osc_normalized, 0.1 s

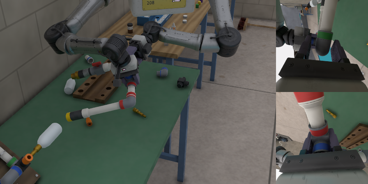R 492 -213 1050, -17 34 -92, -23 -93 -30, 34. L 377 -200 1081, 69 -62 -37, -20 33 -92, 53. Base. Camera 1644 -344 1730, -84 11 -53, 15 99 -3

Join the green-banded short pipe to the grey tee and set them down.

[0.000, 0.000, 0.000, 0.000, 0.000, 0.000, 0.98, -0.020, 0.016, 0.006, 0.000, 0.000, 0.000, -0.13, 0.000, 0.000, 0.000]
